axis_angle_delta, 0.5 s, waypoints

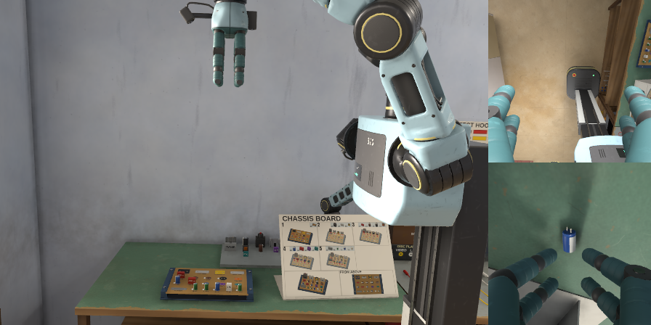R -3 -626 42, -10 17 -98, -87 -50 0, 25, tips 18 -21 131, 19 21 131, -19 21 131, -19 -21 131. L 460 181 730, 0 0 -100, 0 -100 0, 112, tips 19 66 131, 19 -66 131, -19 -66 131, -19 66 131. Base. Camera 460 954 702, -4 -99 -17, -100 4 3

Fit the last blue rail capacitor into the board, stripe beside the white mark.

right position: -0.2 0.3 -2.5; rotation: 0.57 -0.13 0.81 0.1; gripper: 2.6; thumb: 0.0 0.0 0.0; index: 0.0 0.0 0.0; middle: 0.0 0.0 0.0; ring: 0.0 0.0 0.0
left position: 0.0 0.0 0.0
base: 0.0 0.0 0.0
